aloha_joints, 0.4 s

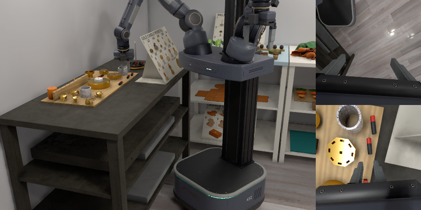R joints 17 38 -13 106 -39 37 -43, 381 -410 75, -14 -17 -98, -75 66 0, 24. L joints 25 -3 -5 102 -18 71 -31, 311 439 328, 0 0 -100, 9 100 0, 110. Torso joints 585. Base. Camera 1411 1241 581, -57 -74 -35, -79 61 -3
[0.444, -0.048, -0.092, 1.789, -0.323, 1.236, -0.546, 1.00, 0.295, 0.666, -0.221, 1.844, -0.677, 0.654, -0.744, 0.22, 0.585, 0.000, 0.000, 0.000]

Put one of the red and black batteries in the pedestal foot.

[0.444, -0.047, -0.092, 1.788, -0.323, 1.236, -0.545, 1.00, 0.185, 0.757, -0.177, 1.672, -0.578, 0.811, -0.622, 0.22, 0.585, 0.000, 0.000, 0.000]
